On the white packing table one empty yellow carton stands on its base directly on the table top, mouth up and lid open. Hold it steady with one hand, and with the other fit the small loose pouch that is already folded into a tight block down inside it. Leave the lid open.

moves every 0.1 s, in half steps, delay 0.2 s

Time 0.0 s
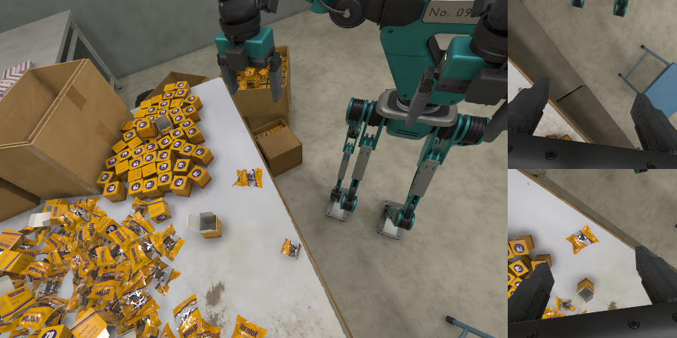C554 R485586359500600500590500457094e479540432 L563584318500600500591500458094e630544291

hold
R500504500 L500504500
R500516500e500516500 L500516500e500516500
R500532500e500532500 L500532500e500532500
R500544500e500542500 L500544500e500542500
R500552500e497546501 L500552500e501548498
R500546500e497544501 L500548500e501544498
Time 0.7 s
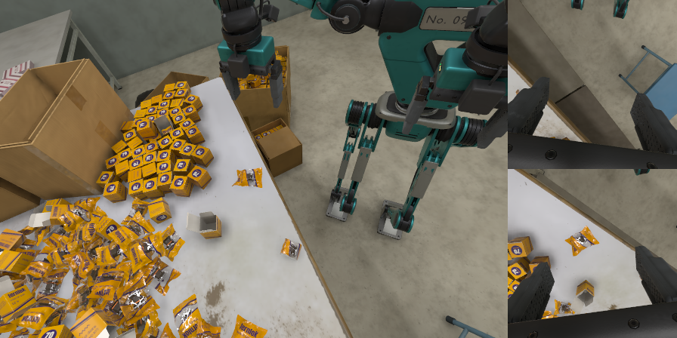C554 R485593359500600500590500457094e479546432 L563590318500600500591500458094e630550291

R500538500e500538500 L500538500e500538500
R500536500e500538500 L500534500e500536500
R500536500e500536500 L500534500e500536500
R500536500e500536500 L500536500e500536500
R500534500e500536500 L500536500e500536500
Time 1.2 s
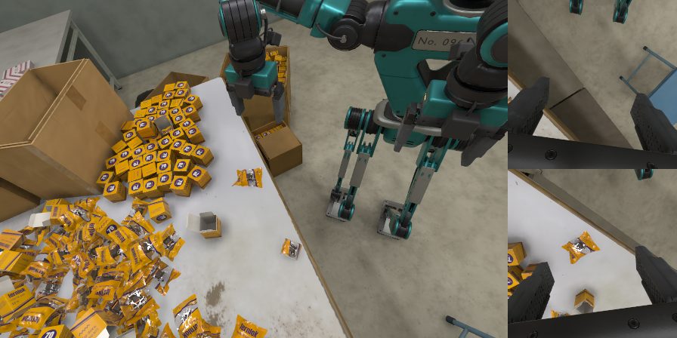C554 R485604359500600500590500457094e478557432 L563602318500600500591500458094e630562290

R500536500e500536500 L500536500e500536500
R500530500e503532499 L500530500e499532502
R500516500e503524499 L500516500e501524503
hold
R500500500 L500500500
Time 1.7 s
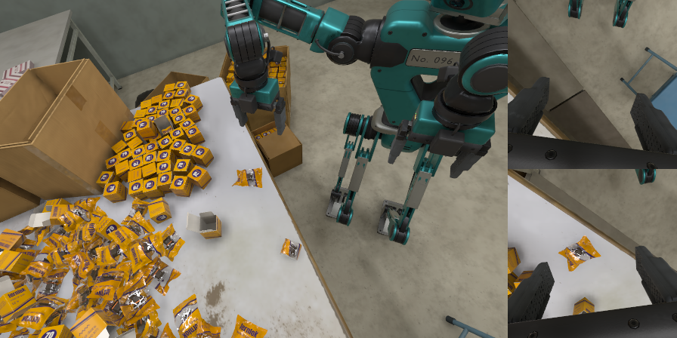C554 R485612359500600500590500457094e479566432 L563610318500600500591500458094e630571291

hold
hold
R500502500500502500500 L498504499500498500500
R495504497502510497500 L487508495504490500500
R488508493504522493500 L472514488512478500500
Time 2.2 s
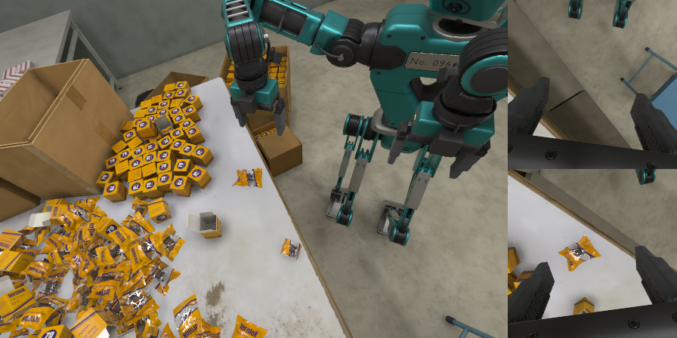C554 R485612359500600500590500457094e479566432 L563610318500600500591500458094e630571291

R478514487506542485500 L452524479520462498500
R470516480509556482500 L433532472527448497500
R465518477511564478500 L422538467531440500500
R464520474511568478500 L419540464532436501500
R464520474511568478500 L417538464531436502500
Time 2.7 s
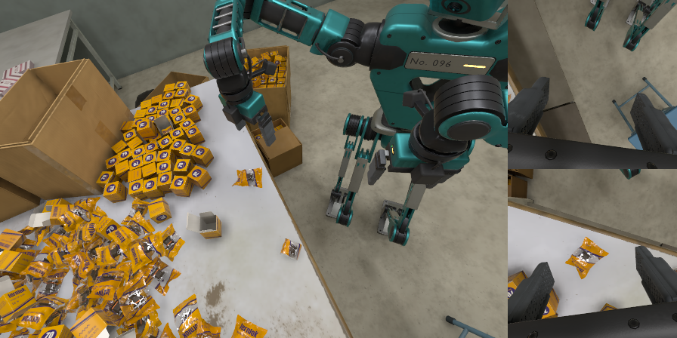C554 R479616355515599504564493424094e478562426 L549617312497598520600504497094e622578291

R464518474511568478500 L413538462532436505500
R464518474511568478500 L411538461531436511500
R464518471511566478500 L411536459526436518500
R462518470505566480500 L409536457524436522500
R461518468498566480500 L410534456523436523500
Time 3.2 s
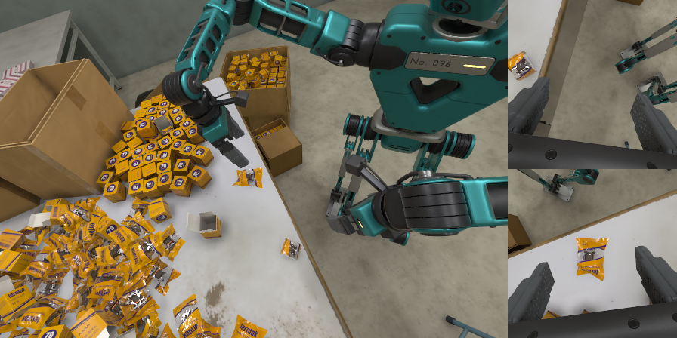C554 R469621347537593498503496400094e477562416 L525627301471587539583503555094e612590293

R459518467491568480500 L414532456522438522500
R458518466485568482500 L421528460518446520500
R458518466481566484500 L445518472511462516500
R456516465481568484500 L468510483507476511500
R454514463481568484500 L486502492
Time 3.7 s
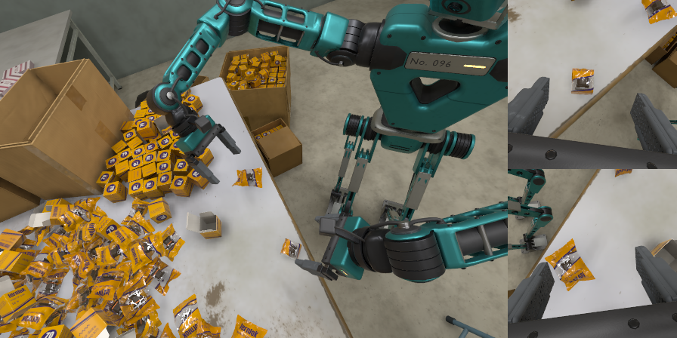C554 R457626338542583463441494420094e474569419 L504636290439573531545500589094e608600295

R450516466480566486500
R451516469481566484500 L500500500500500500500
R453514470481564484500 L500500500
R461512475484554488500
R471508483489540491500
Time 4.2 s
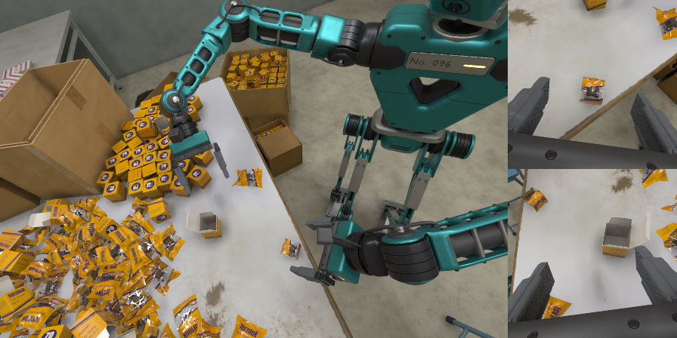C554 R444630328518569430404497472094e473577428 L503636289436571529541500591094e608601296

R485504491495520497500
R495502497498506499500
hold
hold
R501512498499500502478 L501512503500494500467
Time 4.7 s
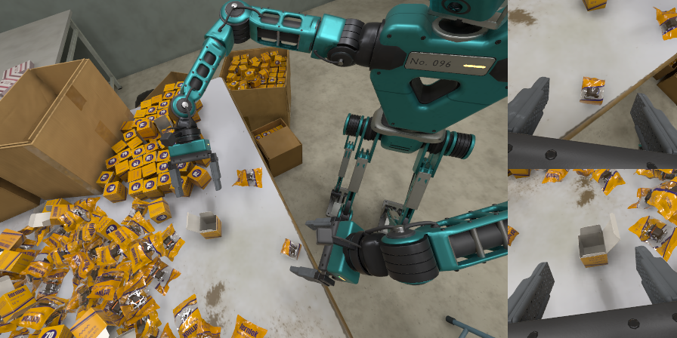C554 R440631326507564424400500491094e474578429 L502636289436571529541500591094e608601296

R502526497 L501526505500488500500
R505544491502498501500 L500544507500482500500
R504556489 L501554510500478500500
R503550490500498500500 L501544510500480500500e517504491
R501532494 L500528507500486500500
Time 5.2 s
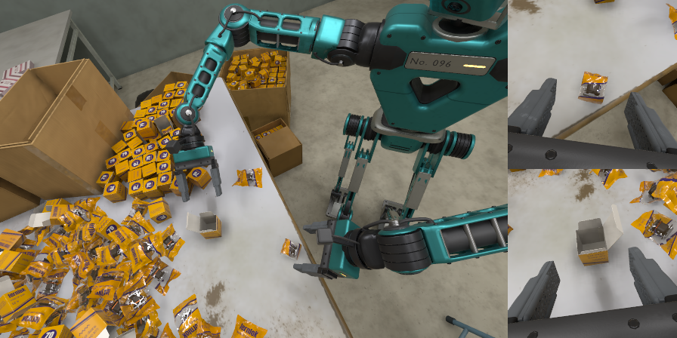C554 R441640324508565424401500490072e472581426 L503645291432571521529500596070e612604294

R501516498 L501512503
L500504500
hold
hold
R502510489 L496506500500506500500
R502522478 L492514502500512500500
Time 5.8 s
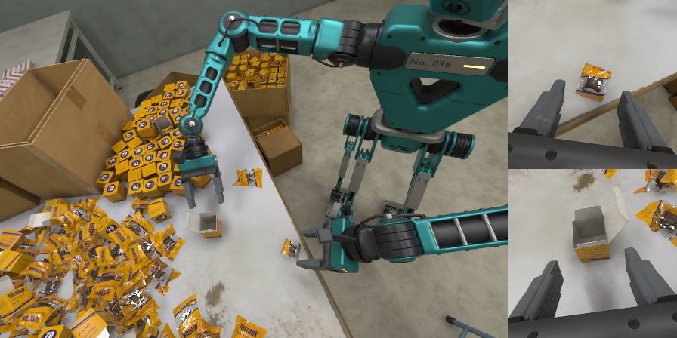C554 R441645324508564424401500489072e472583425 L503649292431571516523500597061e613604293

R502534469500498500500 L486524503500518500500
R502540466 L484526504500520500500
R502536469 L485526505500516500500
R503524476 L488522505499510502500
R502512485e498496476 L493516503499506502500
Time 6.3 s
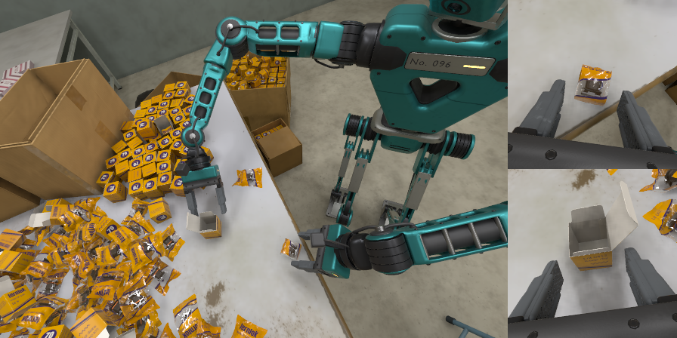C554 R442653317509564424401500488072e470585415 L500654292434571526536500593061e606609298

R501506491 L495508501500502500500
hold
hold
R500500500500500500468 L502500501500500500460
hold
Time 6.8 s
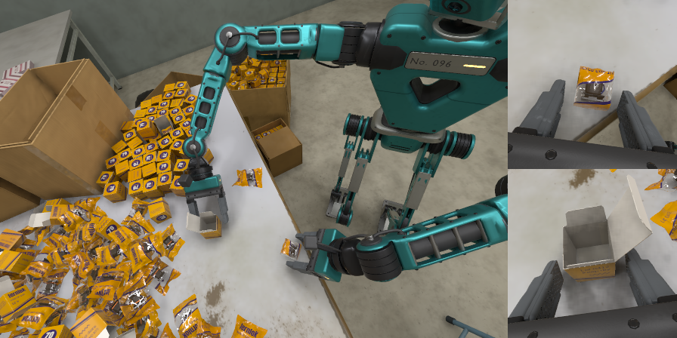C554 R442655313509564424401500488072e470584411 L498657293435571528540500592061e603611300

L500500500
hold
hold
hold
hold
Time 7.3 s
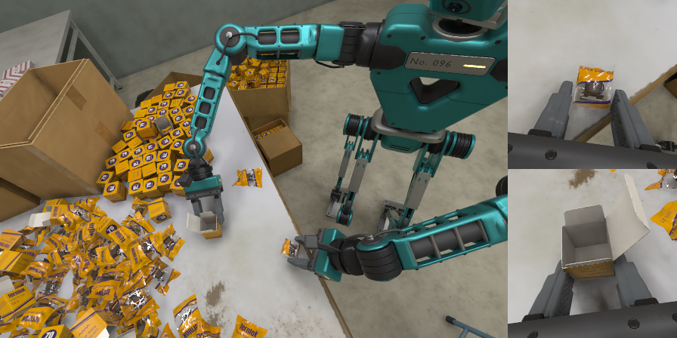C554 R442655313509564424401500488045e470584411 L498657293435571528540500592037e604611300

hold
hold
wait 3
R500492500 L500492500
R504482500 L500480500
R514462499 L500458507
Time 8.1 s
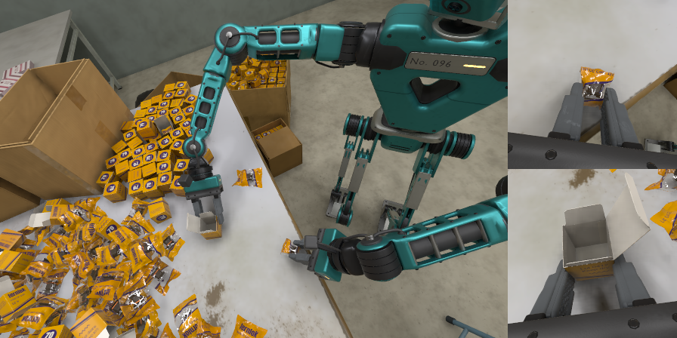C554 R442655313509564424401500488044e470584411 L498657293435571528540500592024e604610300

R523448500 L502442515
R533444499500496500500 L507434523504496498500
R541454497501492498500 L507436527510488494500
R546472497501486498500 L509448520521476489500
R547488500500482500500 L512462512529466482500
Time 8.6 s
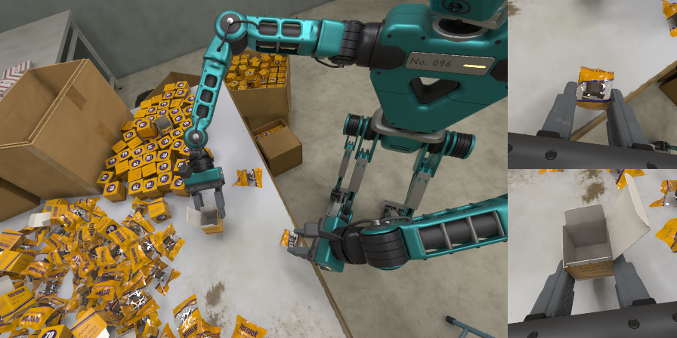C554 R449643313510564424401500487044e472576415 L499643297435571528537498593037e607602296

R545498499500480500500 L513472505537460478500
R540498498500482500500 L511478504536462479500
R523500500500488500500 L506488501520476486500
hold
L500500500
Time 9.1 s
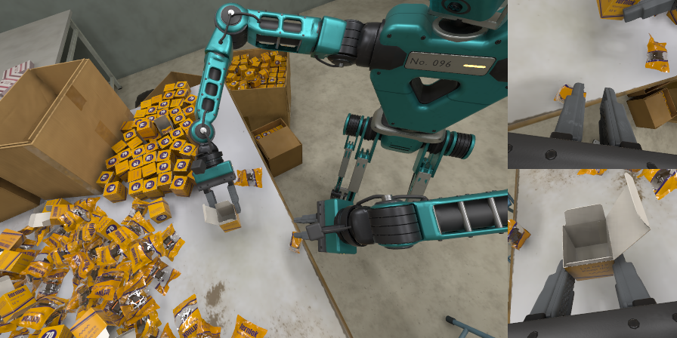C554 R460641313522564427404500471044e472575416 L502634299438573528504468595021e609595295

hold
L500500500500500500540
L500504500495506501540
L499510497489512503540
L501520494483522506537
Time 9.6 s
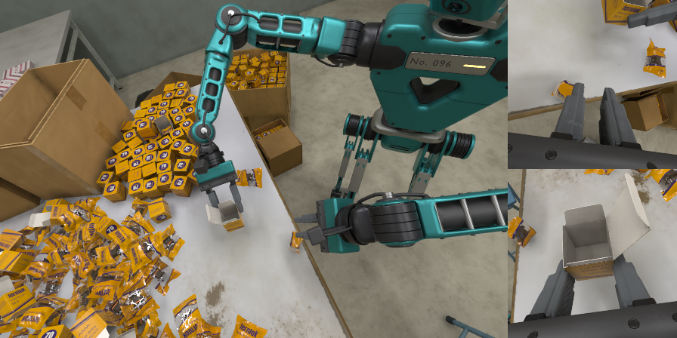C554 R460641313523564427404500470044e472576416 L502634299439574527504469595027e609595295

L502528489474530508500
L502534489471534510500
L502532489471534510500
L502524492477526507500
L501516494484518504500
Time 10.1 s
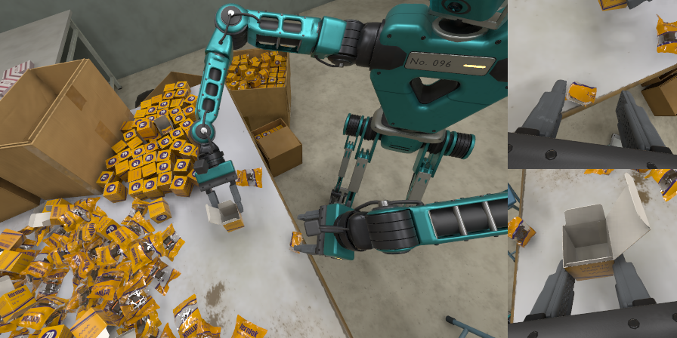C554 R460641313522564427404500470044e472575416 L502641297440576526529489595064e608600296

L499508497492510502500
hold
L500500500
hold
hold
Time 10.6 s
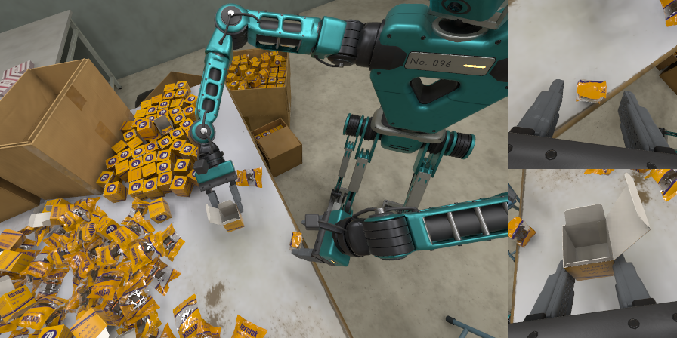C554 R460641313523564427404500470044e472575416 L502644296441577526540500592064e607601296

L497506501
L493516503500498500500
L487524506
L483530509500498500500
L484528507
L488522505
L493514503
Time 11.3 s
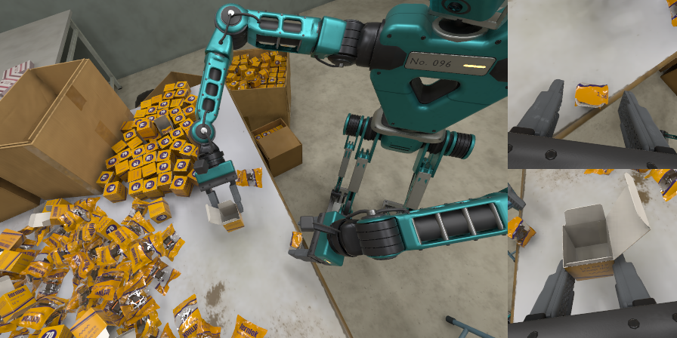C554 R460641313522564427404500470044e472575416 L500649298441577525539500592064e604604299

L497506501
hold
L499500502
L499500502500498500460
L500500500500498500460
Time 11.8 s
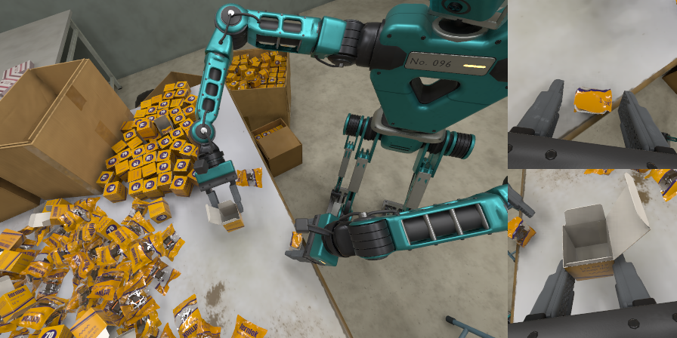C554 R460641313523564427404500470044e472575416 L498652298441577525538500592064e603605300

L501498498500500500460
L500500500500500500463
hold
L500500500
hold
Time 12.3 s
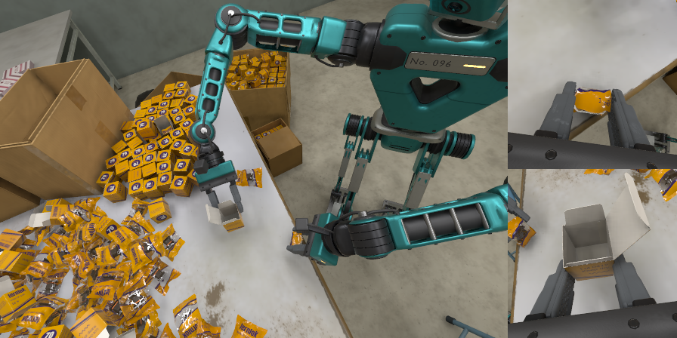C554 R460641313523564427404500470044e472575416 L498652298441577524538500593031e603605300

hold
hold
hold
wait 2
R503500499500498500500 L499492502
R507502497500494500500 L497484501
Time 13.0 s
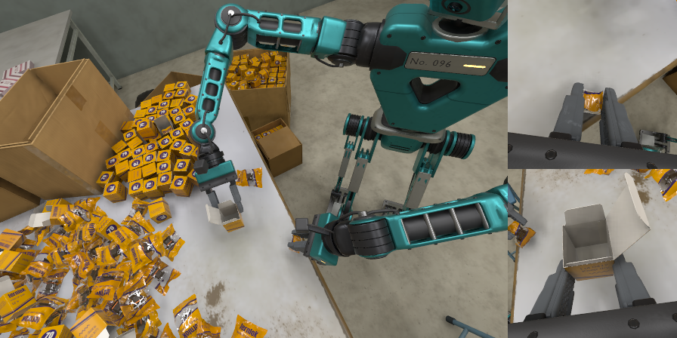C554 R460641313523564427404500470044e472575416 L498652298441577524538500593023e603605300

R517506494500486500500 L497468501
R529512490500478500500 L496454502
R537514485500470500500 L499440502
R543516482500464500500 L499432502
R548516482500462500500 L499426502
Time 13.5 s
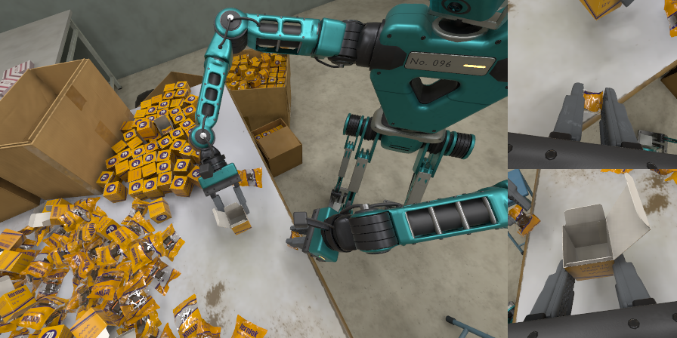C554 R466643311534564432411500455044e471577411 L497642299441577524538500593023e602599299

R547516484500462500500e503498441 L498426503
R544512484500462500500e508488432 L498432503
R545506483500462500500e509494433 L496442502
R544504484500462500500e510502441 L491464504
R544502484500462500500e511506442 L487484506
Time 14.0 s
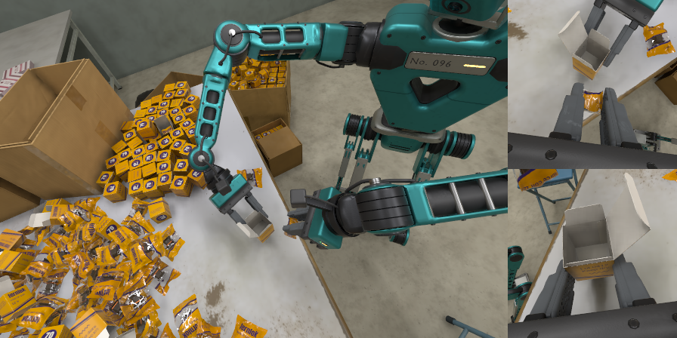C554 R479646306557565449433500426044e472577395 L497623299441577524538500593023e601589300

R541500485500464500500e519496437 L484500507
R538500487500466500500e526488432 L484506507
R528500491500476500500e525486443 L484508507
R517502494500486500500e517492464 L487508506
R507500497e509496482 L492506505
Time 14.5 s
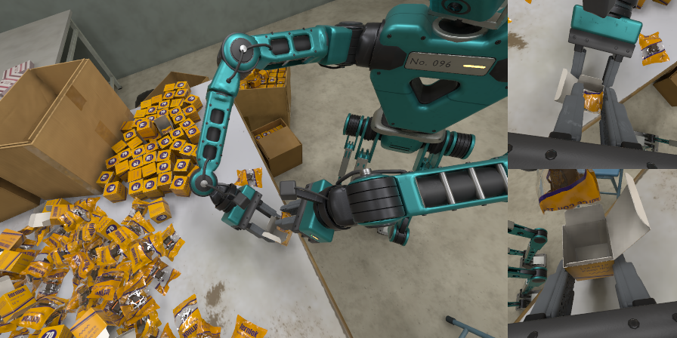C554 R490647303570565469460500409044e478576378 L493622301441577524538500593023e597589304

R501500498500498500500 L497502501
hold
hold
hold
L500510500
L498520499500502500500
